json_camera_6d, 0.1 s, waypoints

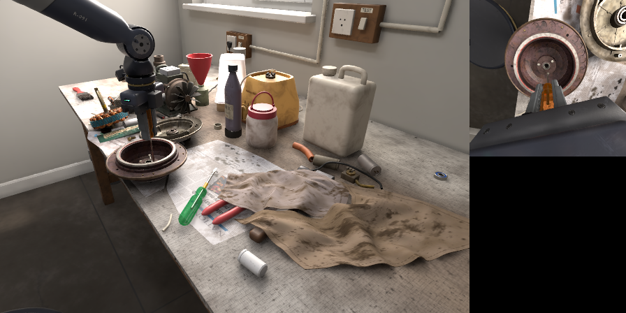R -222 -61 787, 0 87 50, 39 -46 80, 19. Base. Camera 461, 0 -87 -49
{"arm": {"position": [-0.222, -0.061, 0.787], "rotation": [-0.921, -0.193, 0.338, 0.390, -0.458, 0.799], "gripper": 0.019}, "base": [0.000, 0.000, 0.000]}

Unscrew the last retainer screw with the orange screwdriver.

{"arm": {"position": [-0.222, -0.062, 0.789], "rotation": [-0.201, -0.485, 0.851, 0.980, -0.102, 0.173], "gripper": 0.000}, "base": [0.000, 0.000, 0.000]}
